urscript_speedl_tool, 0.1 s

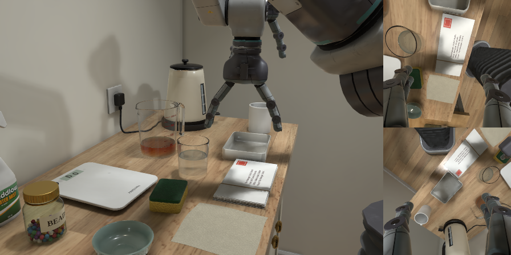R 177 89 934, 0 100 0, -91 0 -42, 126, tips 0 -75 146, 12 74 147, -12 74 147. L 113 218 736, 0 100 -1, 98 0 -22, 126, tips 0 75 145, 12 -74 147, -12 -74 147. Camera 381, 0 30 95, 100 -1 0

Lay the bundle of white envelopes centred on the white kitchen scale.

speedl(in_tool([0.000, 0.000, 0.000, 0.00, 0.00, 0.00]), a=5) # right
rq_move(0) # right
set_thumb([0.000, 0.000, 0.000]) # right
set_index([0.000, 0.000, 0.000]) # right
set_middle([0.000, 0.000, 0.000]) # right
speedl(in_tool([0.091, 0.046, 0.208, 0.05, -0.04, 0.37]), a=5) # left
rq_move(0) # left
set_thumb([0.000, 0.000, 0.000]) # left
set_index([0.000, 0.000, 0.000]) # left
set_middle([0.000, 0.000, 0.000]) # left
